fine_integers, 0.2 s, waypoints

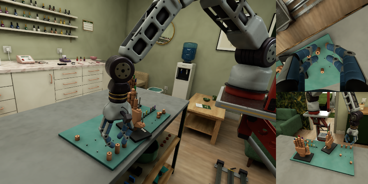R 548 509 92, -1 -1 -100, 45 89 -1, 24, tips 18 -20 146, 18 20 146, -18 20 146, -18 -19 146. Camera 269 859 412, 49 -82 -30, -84 -53 9
54842,50905,9228,-7324,-30514,196,2388,1842,-1997,14636,1842,1991,14625,-1842,1989,14631,-1842,-1920,14611

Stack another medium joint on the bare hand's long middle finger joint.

54388,53332,6406,-7455,-30489,133,2416,1842,-2007,14688,1842,1940,14630,-1842,1940,14635,-1842,-1954,14621
